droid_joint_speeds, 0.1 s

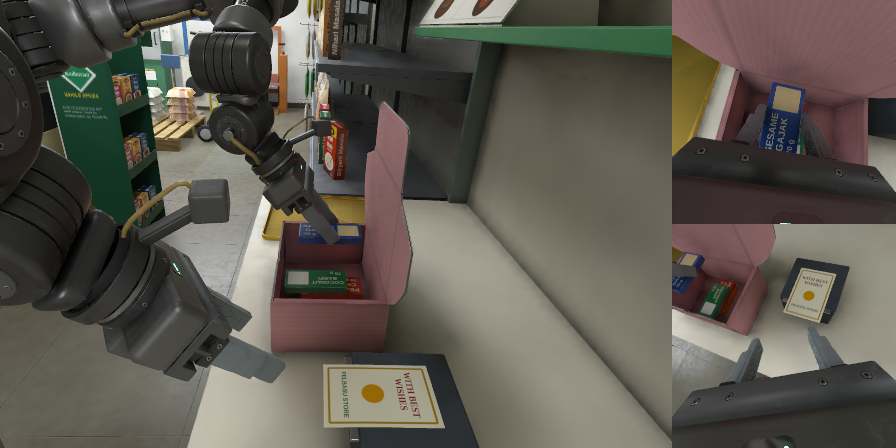R joints 115 25 -126 130 -33 -34 -37, 515 -79 146, 53 43 -73, 63 -78 0, 63. L joints 111 23 -122 126 -72 -35 19, 556 217 120, 63 9 -77, 13 -99 -1, 49. Torso joints 733. Base. Camera 603 -347 405, -6 89 -44, 99 10 6

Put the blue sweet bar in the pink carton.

[0.01, -0.02, 0.00, -0.01, -0.01, 0.01, 0.02, 0.42, -0.02, -0.30, 0.04, -0.16, -0.08, 0.14, 0.22, 0.58, -0.003, 0.000, 0.000, 0.00]
